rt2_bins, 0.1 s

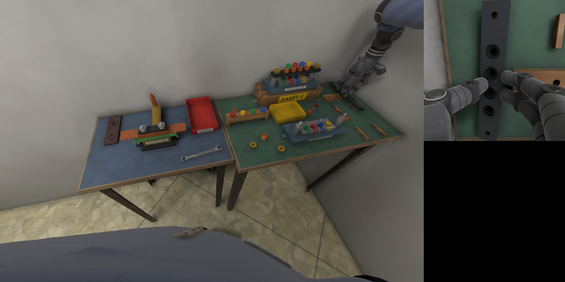R 995 -477 36, -5 -3 -100, -41 91 -1, 18, tips 0 -21 177, 15 19 177, -15 19 176. Base. Camera 130 14 555, 57 16 -80, 27 -96 -1

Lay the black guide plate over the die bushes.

0 126 130 137 128 128 123 250 128 128 128 128 128 128 128 128 128 128 128 128
